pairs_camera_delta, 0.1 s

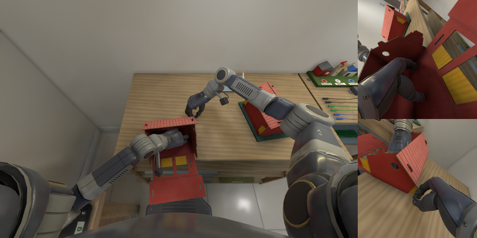R 81 -14 716, 2 65 76, -99 9 -5, 0, tips 15 41 124, 21 52 124, 6 61 125, -10 40 66, -21 39 60. L -21 110 692, -7 13 99, -97 24 -10, 78, tips 7 -5 124, 21 -101 124, 6 -96 125, -10 -40 64, -21 -39 59. Base. Head 0 58. Camera 1510, 0 -53 -85

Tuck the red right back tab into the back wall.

R: position x=-9 y=+3 z=+0 rotation rx=-0.2 ry=+0.6 rz=+0.7 grip=-1 thumb thumb_x=+1 thumb_y=+2 thumb_z=-1 index index_x=+0 index_y=-3 index_z=-1 middle middle_x=+0 middle_y=+0 middle_z=+0 ring ring_x=+0 ring_y=+0 ring_z=+0 little little_x=+0 little_y=+0 little_z=+0 | L: position x=-9 y=+8 z=+16 rotation rx=-1.3 ry=-2.2 rz=+0.6 grip=+4 thumb thumb_x=+8 thumb_y=+6 thumb_z=+0 index index_x=+3 index_y=+6 index_z=+1 middle middle_x=+0 middle_y=+0 middle_z=+0 ring ring_x=+0 ring_y=+0 ring_z=-1 little little_x=+0 little_y=+0 little_z=+0 | head pan=+0.1 tilt=+0.0
